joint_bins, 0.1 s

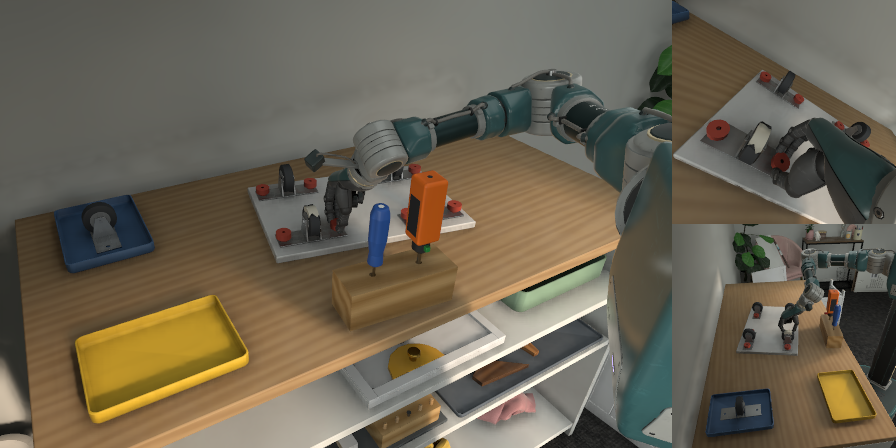R joints 77 69 -89 114 44 -84 103, 524 -327 40, 7 6 -100, 63 -78 0, 21, tips 17 30 123, 24 65 124, 6 66 124, -10 40 61, -21 40 55. Torso joints 610. Base. Camera 232 443 557, 30 -79 -54, -93 -37 3

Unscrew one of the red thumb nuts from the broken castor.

127 138 129 125 140 160 84 15 128 125 130 128 129 129 128 129 129 128 128 128 128 128 128 128 128 128 128
